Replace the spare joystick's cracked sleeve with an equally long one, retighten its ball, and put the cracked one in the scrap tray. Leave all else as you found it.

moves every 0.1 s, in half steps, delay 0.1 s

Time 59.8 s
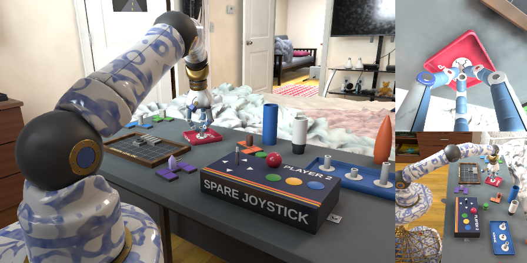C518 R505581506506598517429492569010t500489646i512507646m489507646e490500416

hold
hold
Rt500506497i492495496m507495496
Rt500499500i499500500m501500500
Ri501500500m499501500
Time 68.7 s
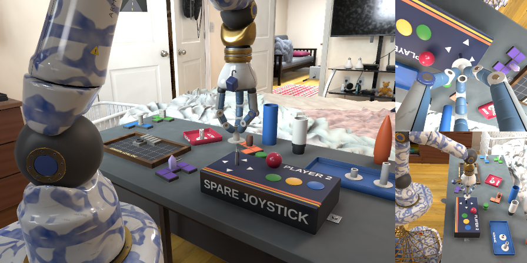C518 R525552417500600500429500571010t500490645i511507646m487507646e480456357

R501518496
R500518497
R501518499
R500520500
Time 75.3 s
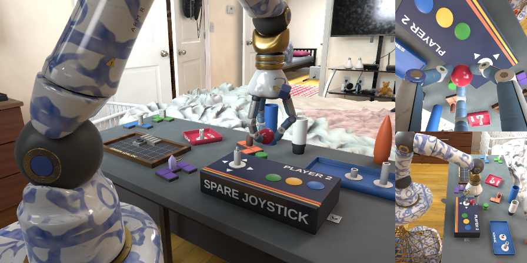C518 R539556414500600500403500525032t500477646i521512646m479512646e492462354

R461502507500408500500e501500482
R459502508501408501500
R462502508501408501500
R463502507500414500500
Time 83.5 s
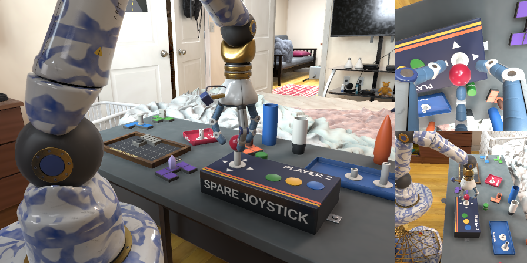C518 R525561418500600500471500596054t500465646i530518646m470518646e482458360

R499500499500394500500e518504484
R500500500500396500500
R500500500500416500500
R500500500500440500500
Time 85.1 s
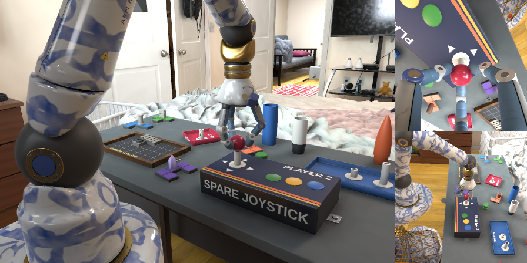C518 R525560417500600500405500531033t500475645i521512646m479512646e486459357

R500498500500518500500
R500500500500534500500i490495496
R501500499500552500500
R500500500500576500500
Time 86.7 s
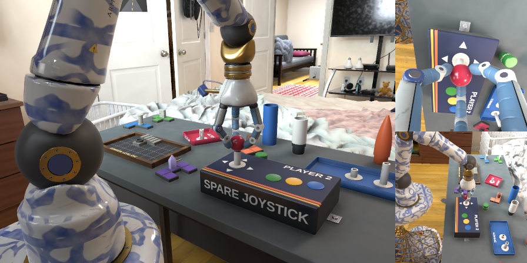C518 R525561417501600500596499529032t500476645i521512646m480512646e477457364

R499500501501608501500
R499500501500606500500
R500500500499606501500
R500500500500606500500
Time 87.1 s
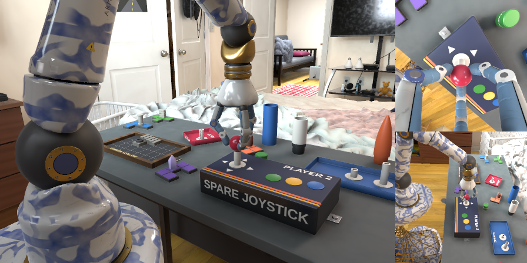C518 R525561417501600500587499450032t500476645i520512646m480512646e476457366

R499500501500606500500
R499500501500608500500
R499500501501608501500e500500500
R500500500501608501500
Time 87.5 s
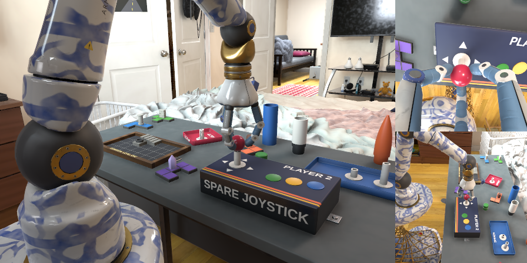C518 R525561417501600500524500403032t500476645i521512646m480512646e475456366

R500500500499604501500t500508497i485491493
R499500501499586501500
R499500501500562500500
R500500500500532500500
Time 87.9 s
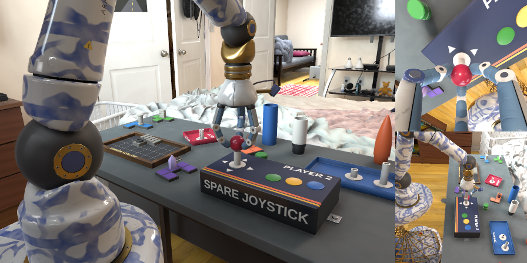C518 R525561417500600500456500410032t500476645i521512646m480512646e474456367

R501500501500510500500
Rt500507498i487494495m511493495
Rt500505498i489495495m509494496
Ri491496496m508495496
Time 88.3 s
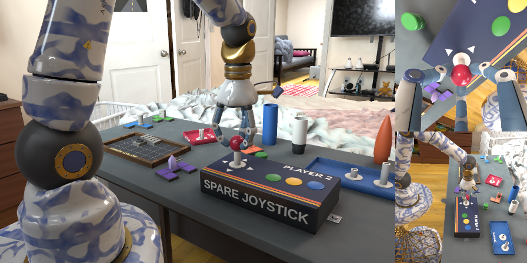C518 R525561417500600500448500415032t500476646i521512646m480512646e474456368

Rt500502499i497498499m503498499
Rt500499500i501500500m500501500
R500500500500498500500i501500500m499500500
R500500500500496500500t500498500i501500500m499501500
R500500500500490500500t500497500i502501500m498501500
R500500500500482500500t500494500i506503500m494503500
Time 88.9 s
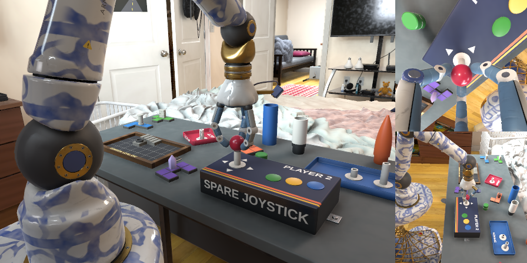C518 R525561417500600500449500414036t500474646i523513646m478514646e474456367

R500500500500462500500t500492500i508504500m492504500
R500500500500442500500i506503500
R500500500501422499500t500496501
R500500500501406499500i501501500
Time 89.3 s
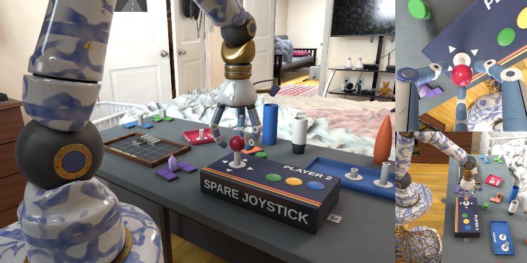C518 R525561417500600500482500402052t500466646i530517646m471517646e474456367

R501498499500398500500
R500498500500396500500
R500500500501396499500
R499500499501396499500e510500490
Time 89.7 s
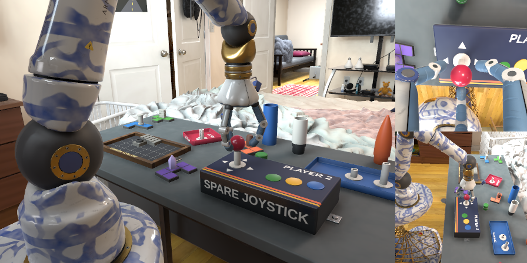C518 R525560417500600500555500417054t500465647i530518646m470518646e475456366

R500500500499396499500
R500500500499398499500
R500500500500398500500
R500498500500396500500
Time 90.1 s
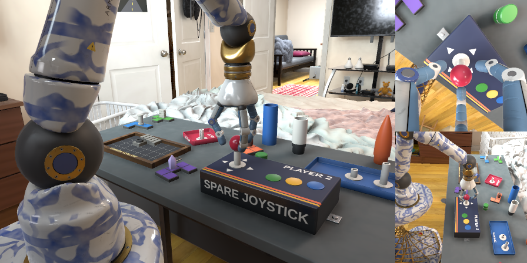C518 R525561417501600500596499471054t500465647i530518646m470518646e477456365

R500498500500396500500
R500500500500396500500
R500500500500396500500
R500500500500398500500e512502487
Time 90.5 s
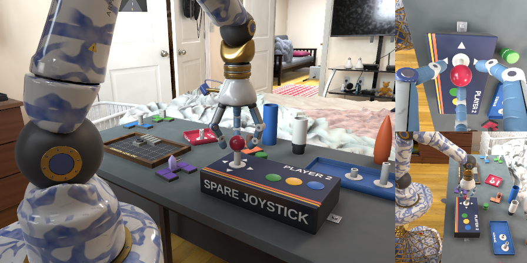C518 R525560417501600500583500555054t500465647i530518646m470518646e478457363

R500500500500398500500
R501500499500396500500
R500498500500396500500
R500498500500398500500
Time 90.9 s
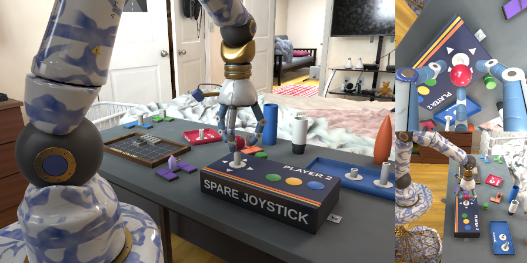C518 R525560417500600500520500598054t500465647i530518646m470518646e480457361

R500500500500398500500
R500500500501396499500
R500500500501396499500e514504485
R500500500499396499500
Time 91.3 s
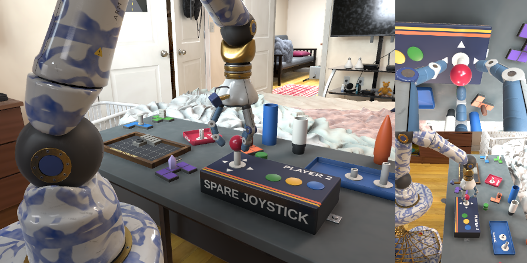C518 R525560417500600500454500589054t500465647i530518646m470518646e482457360

R501500499499398499500
R500498500500400500500
R500498500500418500500
R500500500500440500500
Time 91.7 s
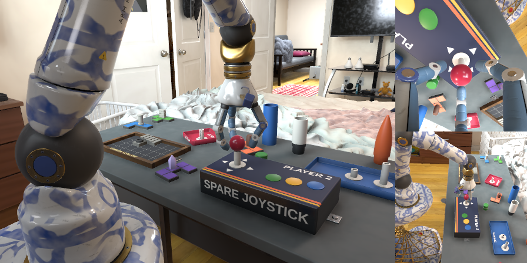C518 R525560417501600500405501531054t500465647i530518646m470518646e485459357

R500500500500466500500
hold
R500500500
hold
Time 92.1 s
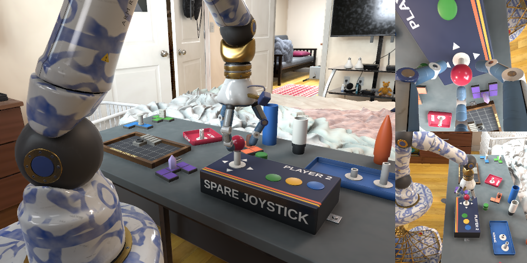C518 R525560417501600500400501502054t500465647i530518646m470518646e486459356

Rt500503500i498499500m501499500
R500500500t500509500i493496500m506496500
R500502500t500512500i490494500m509494500
R500502500499502501500t500508500i490494500m509494500e511504497
Rt500505500i496497500m503498500
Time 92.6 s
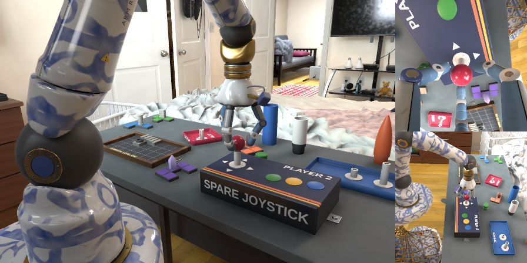C518 R525561417501600500400501503038t500474647i524514647m476514646e487459356

Rt500500499i500500499m504498501
Rt500504499i495497498m503498499
R500500500501502501500t500509497i489494496m509495496
R500500500501504501500t500512496i486492494m512493494
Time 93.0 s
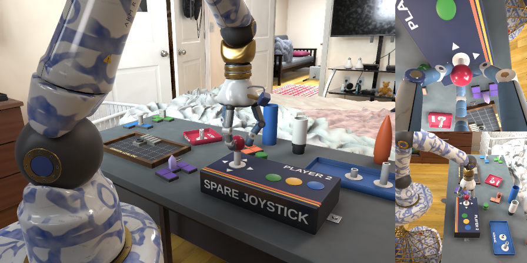C518 R525561417500600500400500504033t500476647i521512646m479512647e488460355

R499500501500510500500t500509496i489493495m510495495
R499500501500518500500
R500500500500532500500t500508497m509495496
R500500500500550500500t500509497i488494495m509494496
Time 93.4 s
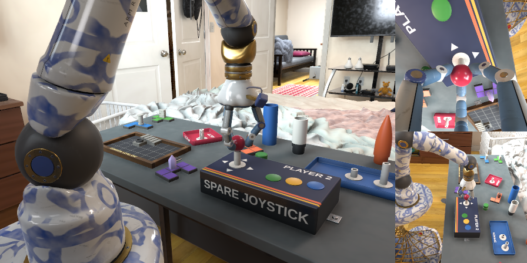C518 R525561417500600500402500519032t500476646i521512646m479512646e487459356

R499498501500574500500
R500500500500594500500i487493495m510494496
R500500500500602500500t500511496i486493494m512493495
R499500501499604501500t500513495i485492493m513492494
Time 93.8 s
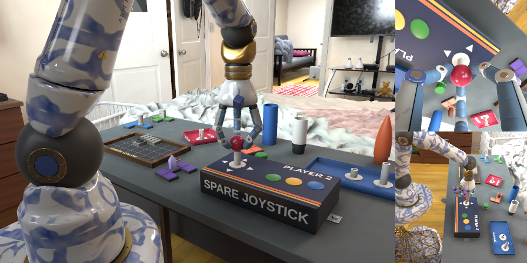C518 R525561417500600500433500574032t500476647i521512646m479512646e483458359

R500500503499604501500
R500500503500604500500
R499500501500604500500t500512495
R499500501500604500500
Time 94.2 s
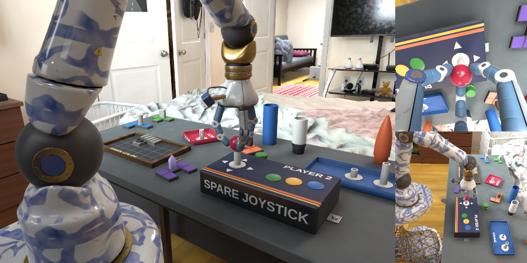C518 R525561417500600500506500600031t500476647i520512646m479511646e481457361

R500500503499604501500
R500500500499604501500
R500500500500604500500m514494494e497498503
R499500501500604500500
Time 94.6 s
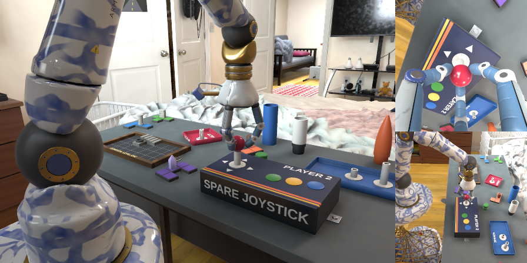C518 R525561417500600500575500566031t500476646i520512646m479511646e479457363

R500500503500602500500
R500500503499602501500i487491493m514493493
R500500503499604501500
R500500503500604500500
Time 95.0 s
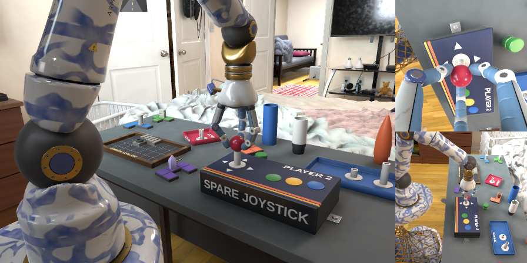C518 R525561417499600500600501494031t500476646i520512646m479511646e478457365

R499498501500604500500
R499498501500604500500
R500500503499604501500
R501500501499604501500
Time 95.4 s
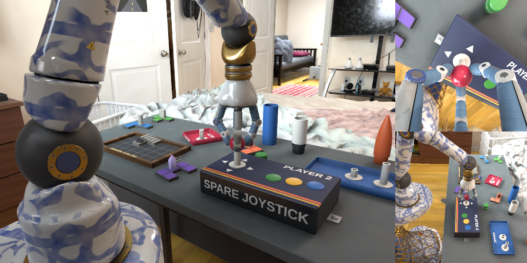C518 R525561417499600500566500425031t500477646i520512646m479512646e476457366

R501500501500604500500
R501500501499604499500
R501500501499604501500
R501500501499600501500
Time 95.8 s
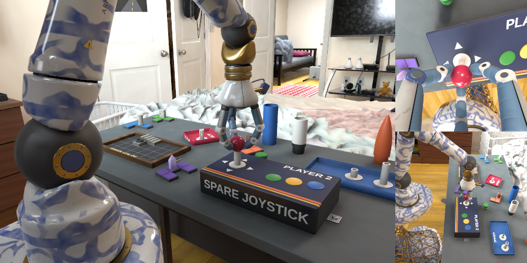C518 R525561417500600500494500400031t500477646i521512646m479512646e474456368

R500500500500584500500e499502499
R500500500500562500500
R500500500500532500500
R500500500500510500500t500510497i488492496m512493495
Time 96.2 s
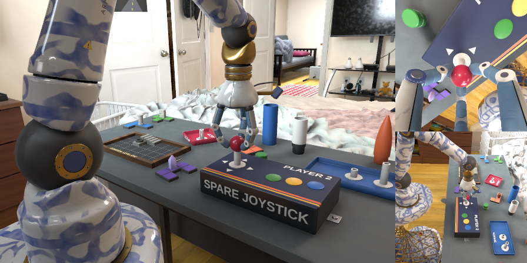C518 R525561417500600500449500414031t500477646i521512646m480512646e474457368

Rt500508497i491493497m509494496
hold
Rt500506498i492495497m507495497
Rt500502499i497498499m503498499
Rt500499500i501500500m500501500
R501500501499498501500t500499500i501501500m499501500
R501500501499496501500t500498500i501501500m499501500
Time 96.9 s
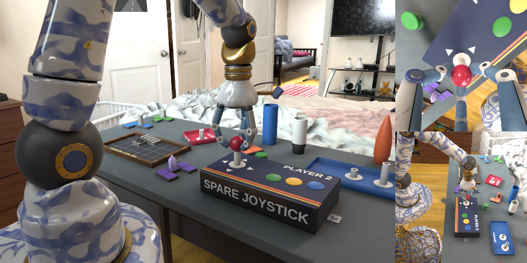C518 R525561417500600500449500414035t500475647i523513647m478513646e474457368

R500500500500490500500t500498500i502501500m498501500
R500500500501482499500t500494500i505502500m495503500
R500500500500462500500t500491500i508504500m491505500
R500500500500442500500t500492500i506504500m493503500
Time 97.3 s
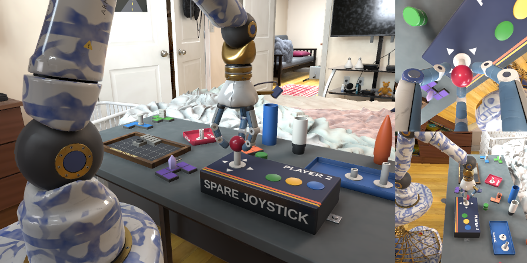C518 R525561417500600500459500409042t500471647i526515647m475515646e474457368

R500498500501420499500
R500498500501404499500
R500500500500398500500
R500500500500396500500
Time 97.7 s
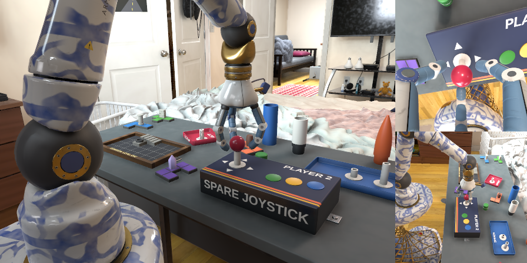C518 R525561417500600500530500405055t500465647i530518647m469518646e475457367

R500500500503394500500
R499498499503394500500
R500498500500396500500e512500490
R500500500500396500500
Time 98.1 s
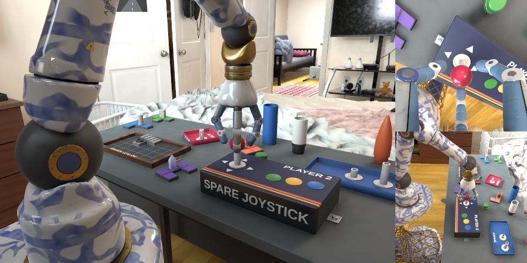C518 R525561417500600500585500447055t500465647i530518647m469518646e476457366

R501500499500396500500
R500500500501394499500
R499500501501394499500
R500500500500396500500
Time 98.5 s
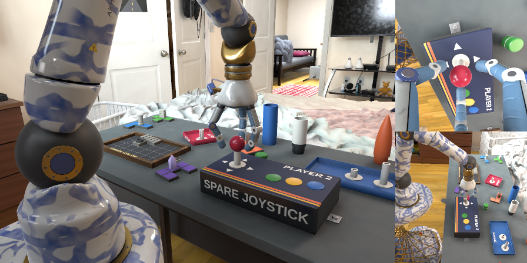C518 R525561417500600500597500523055t500465647i530518647m469518646e478457364

R500498500500396500500
R500498500500396500500
R500500500500396500500e514502488
R500500500500394500500
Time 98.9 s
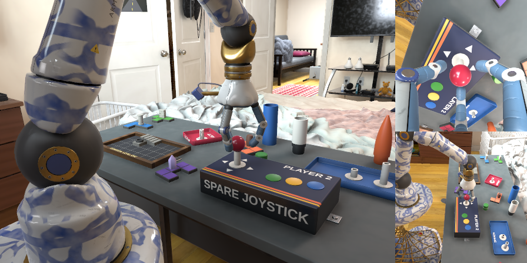C518 R525561417500600500543500590055t500465647i530518647m469518646e480457362

R501500499501396501500
R500500500501396501500
R500500500501396499500
R500498500501394499500
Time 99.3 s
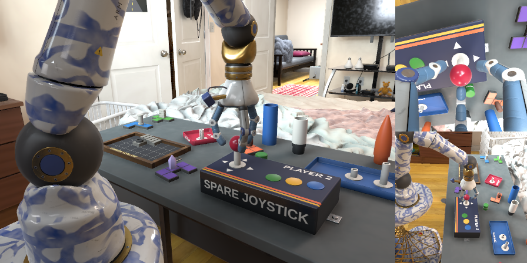C518 R525561417500600500466500594055t500465647i530518647m469518646e482458360

R500498500500394500500e517506485
R500500500500396500500
R500500500500396500500
R499500501500398500500
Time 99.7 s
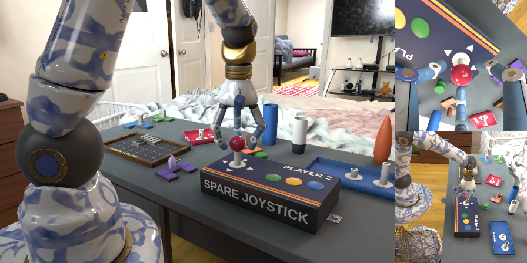C518 R525561417500600500409500542055t500465647i530518647m469518646e485459357

R500500500500416500500
R501500499500438500500
R500498500501466499500
hold
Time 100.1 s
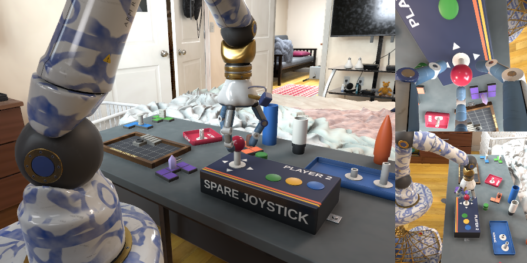C518 R525561417500600500400500495055t500465647i530518647m469517646e488459356

R500500500
hold
Rt500503500i498498500m502499500
R499500499500502503500t500509500i493495500m507496500
R499502499t500512500i490494500m510494500
